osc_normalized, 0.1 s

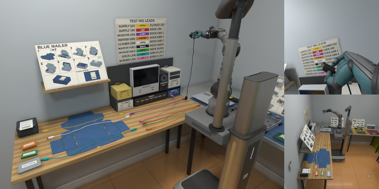R 469 -100 592, 33 86 -38, 93 -23 30, 3, tips 15 27 91, 15 47 92, 5 39 52. Base. Camera -615 1004 753, 78 -47 -40, -52 -85 -1

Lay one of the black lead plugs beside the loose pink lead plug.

[0.006, 0.017, -0.030, -0.009, -0.046, -0.021, 1.00, 0.000, 0.000, 0.000, 0.000, 0.000, 0.000, 0.000, 0.000, 0.000, 0.000, 0.000, 0.000]
